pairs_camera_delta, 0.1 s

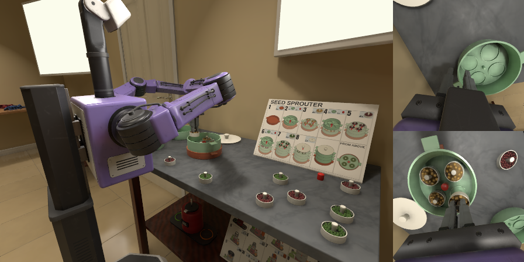R -10 -10 1000, 4 96 28, -90 16 -41, 11. L -33 -64 1311, 4 96 28, -93 14 -35, 26. Base. Camera 396, -4 -96 -28

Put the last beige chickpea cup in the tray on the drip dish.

R: position x=+0 y=+20 z=+7 rotation rx=+1.2 ry=+0.6 rz=-2.2 grip=-11 | L: position x=+0 y=+28 z=+8 | base forward=+0 left=+0 turn_left=+0.0
